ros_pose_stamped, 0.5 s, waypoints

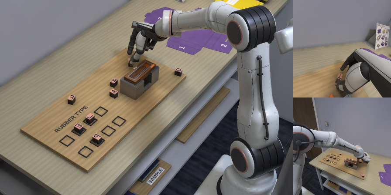R 672 -270 62, 29 23 -93, 67 -74 2, 24, tips 21 35 176, 22 98 179, 9 62 105, -14 57 94, -30 55 84. Base. Camera -112 888 1106, 39 -63 -67, -83 -55 4
pose: {position: {x: 0.6720, y: -0.2697, z: 0.0618}, orientation: {x: -0.917, y: -0.353, z: -0.179, w: 0.056}}
gripper: {position: 0.0236}
thumb: {thumb_x: 0.0213, thumb_y: 0.0351, thumb_z: 0.1765}
index: {index_x: 0.0217, index_y: 0.0984, index_z: 0.1787}
middle: {middle_x: 0.0092, middle_y: 0.0616, middle_z: 0.1053}
ring: {ring_x: -0.0138, ring_y: 0.0571, ring_z: 0.0939}
little: {little_x: -0.0299, little_y: 0.0551, little_z: 0.0842}
base: {forward: 0.0000, left: 0.0000, turn_left: 0.000}

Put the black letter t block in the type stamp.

pose: {position: {x: 0.6730, y: -0.2704, z: 0.0475}, orientation: {x: -0.917, y: -0.352, z: -0.180, w: 0.055}}
gripper: {position: 0.0127}
thumb: {thumb_x: 0.0214, thumb_y: 0.0420, thumb_z: 0.1765}
index: {index_x: 0.0218, index_y: 0.0881, index_z: 0.1788}
middle: {middle_x: 0.0091, middle_y: 0.0617, middle_z: 0.1055}
ring: {ring_x: -0.0139, ring_y: 0.0576, ring_z: 0.0933}
little: {little_x: -0.0294, little_y: 0.0549, little_z: 0.0835}
base: {forward: -0.0003, left: 0.0000, turn_left: 0.000}
